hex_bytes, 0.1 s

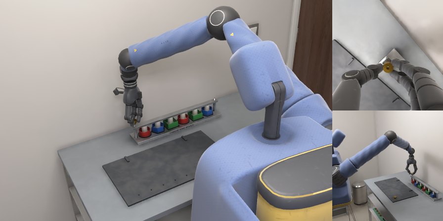R -202 901 1487, -1 100 1, 33 0 95, 16, tips 0 -22 176, 15 18 178, -15 16 178. Base. Camera 1822, -3 50 87, 100 6 0

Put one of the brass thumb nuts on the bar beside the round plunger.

7FC803817800800800FDE800800800800800800800800800800800800
